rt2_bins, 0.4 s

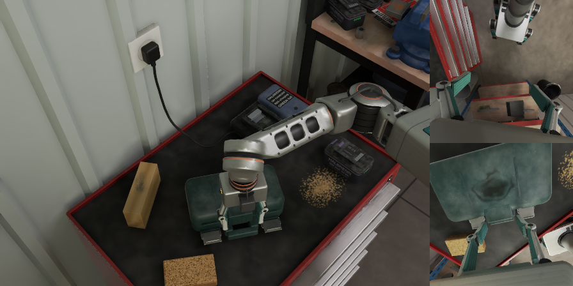R 448 -617 85, 0 0 -100, -97 25 0, 77. L 417 -44 318, 0 0 -100, 0 100 0, 144. Camera 717 -122 1109, -24 -57 -78, -91 42 -3

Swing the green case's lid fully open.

0 127 126 128 128 128 128 119 128 128 128 128 128 128 0
